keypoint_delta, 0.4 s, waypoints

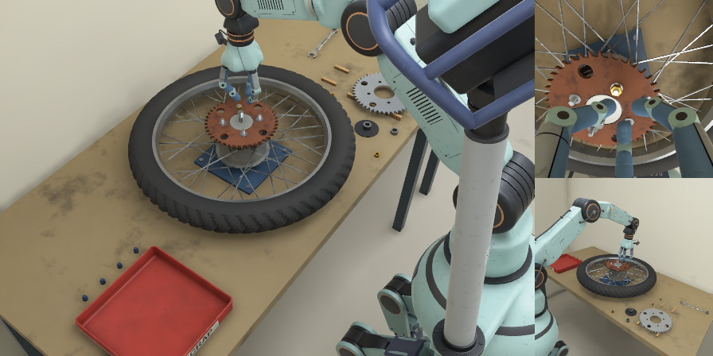R -60 908 1060, 3 100 -8, 99 -2 13, 20, tips 0 -18 147, 15 9 147, -15 9 146. Base. Camera 1083, -1 75 66, 100 1 0

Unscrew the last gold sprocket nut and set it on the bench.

R487511502501499502493500497i500500500m499500501 B500500500
